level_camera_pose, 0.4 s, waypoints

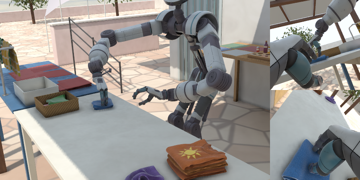R -244 713 2036, 0 100 -3, 24 -3 -97, 40, tips 20 28 153, 30 88 154, 6 88 154. L -18 746 2141, -85 52 -5, 49 83 28, 56, tips 21 -20 153, 30 -96 154, 6 -96 154. Base. Camera 747, -2 30 95, 100 5 0
R439678759500600497524497403040t500500500i500500500m500500500 L496686785415552495549583528056t500500500i500500500m500500500 B500500500

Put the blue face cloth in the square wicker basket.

R441679761500600498500498400040t502499500 L496686785415552495549583528057 B501500500
